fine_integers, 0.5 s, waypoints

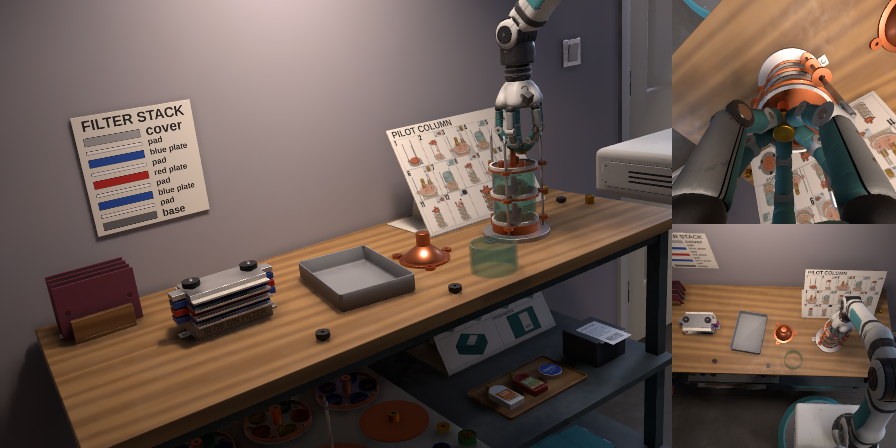R 518 17 223, -1 0 -100, 100 1 -1, 17, tips 0 -16 146, 15 -5 145, 10 13 146, -10 14 146, -16 -5 146. Base. Camera -537 1117 515, 84 -46 -28, -51 -85 -12
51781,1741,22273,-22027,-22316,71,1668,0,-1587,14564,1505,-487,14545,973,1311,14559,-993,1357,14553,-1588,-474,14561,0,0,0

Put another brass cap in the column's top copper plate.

51775,1714,18758,-22044,-22334,38,211,0,-485,13960,7,19,13647,56,17,13656,0,46,13650,-76,92,13662,0,6,0
